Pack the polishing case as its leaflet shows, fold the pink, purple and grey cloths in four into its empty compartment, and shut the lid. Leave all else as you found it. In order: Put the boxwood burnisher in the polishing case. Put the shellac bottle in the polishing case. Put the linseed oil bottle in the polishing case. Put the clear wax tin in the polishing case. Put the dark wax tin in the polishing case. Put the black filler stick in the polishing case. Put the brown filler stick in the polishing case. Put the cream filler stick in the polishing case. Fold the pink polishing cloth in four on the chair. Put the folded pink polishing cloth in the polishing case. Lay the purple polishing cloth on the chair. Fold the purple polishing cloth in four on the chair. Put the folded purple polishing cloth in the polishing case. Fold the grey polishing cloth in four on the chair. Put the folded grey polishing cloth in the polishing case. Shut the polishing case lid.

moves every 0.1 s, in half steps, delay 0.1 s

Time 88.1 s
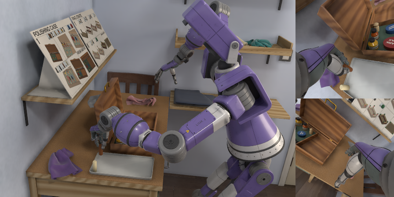C523 R534650663500600500400500505096t515488623i521606624m504606625r487607622e594541643 L455681530500600500563500422010t515468625i524445625m506440625r490458558e528641467

L550482511
L568494517m500504499e525506466
L576500519t501492498r500500499
L576500521t501491497i499505498m500505498
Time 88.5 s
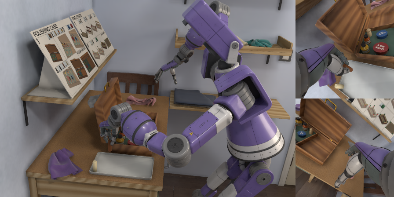C523 R534650663500600500400500505096t515488623i521606624m504606625r487607622e593541643 L468679533499600500563500423010t515468625i524444625m507440625r490458558e532642460

L574502523t501490497r500499498
L572502525
L565500533500502498500m499505498
L561500541500506498500
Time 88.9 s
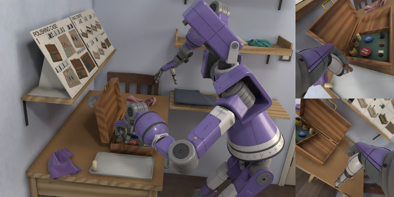C523 R534650663500600500400500505096t515488623i521606624m504606625r487607622e593541643 L484679538500600500563500422010t515467624i524445625m506440625r490457556e537645457

L553500549500516500500
L547500553500526500500
L539500559500528500500t501492498i499503499
L537500567500528498500t500494498i499502499m500504498
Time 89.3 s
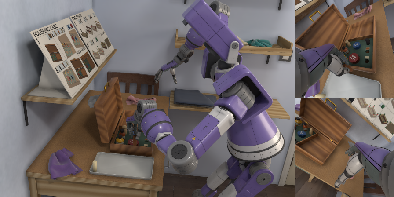C523 R534650663500600500400500505096t515488623i521606624m504606625r487607622e593541643 L494679550499600500550500413009t515467624i524445625m506440625r490457556e535648462

L535500571500530498500r500500501
L533500571500530500500r500501501
L533500571500528500500
L531500567500526500500
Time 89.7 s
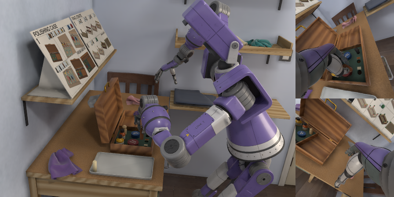C523 R534650663500600500400500505096t515488623i521606624m504606625r487607622e594541643 L502679565500600500529500404010t515468624i523445625m506440625r490458557e530649474

L525506556502524500500
L519516542502518500500
L512522524500510500500
L506528510
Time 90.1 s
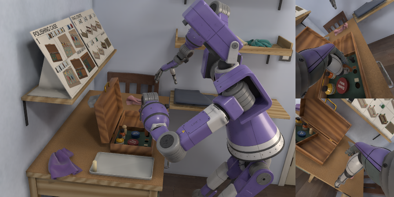C523 R534650663500600500400500505096t515488623i521606624m504606625r487607622e594541643 L507682575500600500516500401010t515468624i523445625m506440625r490458557e529650481

L502528502
L500528500
L500524498
L500516500
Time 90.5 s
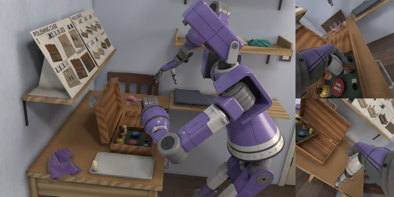C523 R534650663500600500400500505096t515488623i521606624m504606625r487607622e594541643 L507688575500600500516500401010t515468624i523445625m506440625r490458557e530653481

hold
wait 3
L500500498
L502502498500500502500
hold
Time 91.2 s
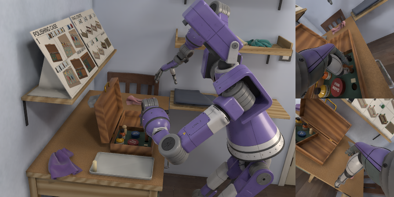C523 R534650663500600500400500505096t515488623i521606624m504606625r487607622e593541643 L507688575500600500516500401010t515468624i523445625m506440625r490458557e531653481

L502500498500500502500
L502502498
L502506500500500502500e498498496
L500508500
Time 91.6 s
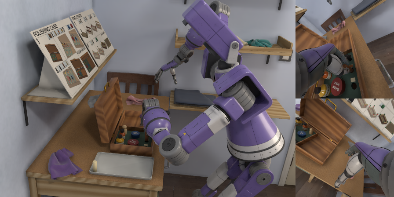C523 R534650663500600500400500505096t515488623i521606624m504606625r487607622e593541643 L508689574498600500516500401010t515468624i523445625m506440625r490458557e531653481

L498510500
L500512500
L500510500
L500510500
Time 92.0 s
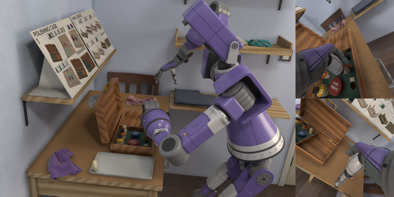C523 R534650663500600500400500505096t515488623i521606624m504606625r487607622e593541643 L507691574498600500516500401010t515468624i523445625m506440625r490458557e531654480

L500510500t499494499i500502500r500500501
L500510500
L500508500
hold
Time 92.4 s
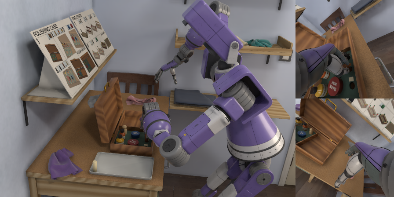C523 R534650663500600500400500505096t515488623i521606624m504606625r487607622e593541643 L507693574498600500516500401010t514468624i524445625m506440625r490458558e532654480

hold
hold
Lt500497499i500501500m500502499
Lt500500499i500501500m500501500
Lt500501500i500499500m500499500
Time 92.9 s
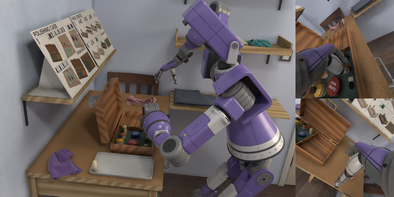C523 R534650663500600500400500505096t515488623i521606624m504606625r487607622e593541643 L507694574498600500516500401011t514469624i524445626m506440625r490458558e532655480

Lt500501500i500498500m500498500
Lt500502500i500497500m500497500
Lt500503500i500496500m500497500
Lt500506500i500489500m500493500r500501503
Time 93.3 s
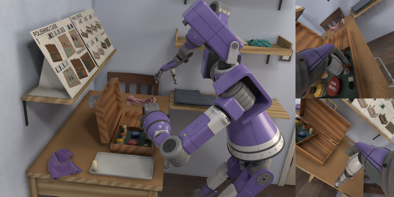C523 R534650663500600500400500505096t515488623i521606624m504606625r487607622e593541643 L507694574498600500516500401017t514471624i524442626m506437625r490458558e532655480

Lt501504500m500495500r500501505
Lr500502506
Lr500501505
hold
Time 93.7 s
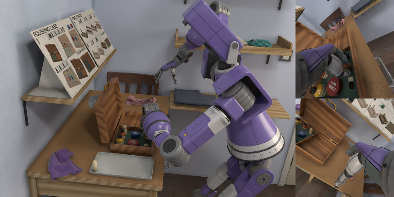C523 R534650663500600500400500505096t515488623i521606624m504606625r487607622e593541643 L507694574498600500516500401028t515475624i524432626m506432625r490460564e532655480

hold
Lr500500501
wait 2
L500492500
L500482500
L500468500
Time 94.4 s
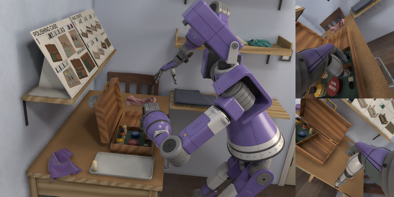C523 R534650663500600500400500505096t515488623i521606624m504606625r487607622e593541643 L507692574498600500516500401028t515475624i524432626m506432625r490460566e532654480

L500456498
L492456486
L483464470
L469480447
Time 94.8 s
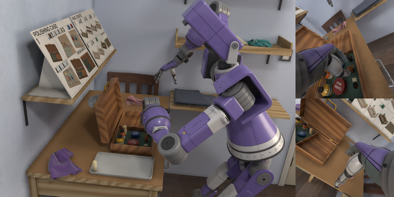C523 R534650663500600500400500505096t515488623i521606624m504606625r487607622e593541643 L506684572498600500516500401028t515475624i524432626m506432625r490460566e529650478

L457492431
L453500423
L453498423
L453498421
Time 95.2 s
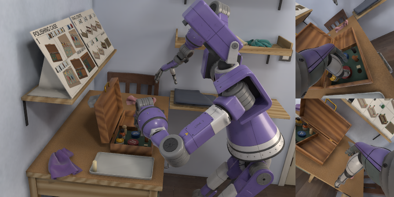C523 R534650663500600500400500505096t515488623i521606624m504606625r487607622e593541643 L497682557498600500516500401028t515475624i524432626m506432625r490460566e531646466

L455498423
L451498423
L451498427
L449500433500496500500
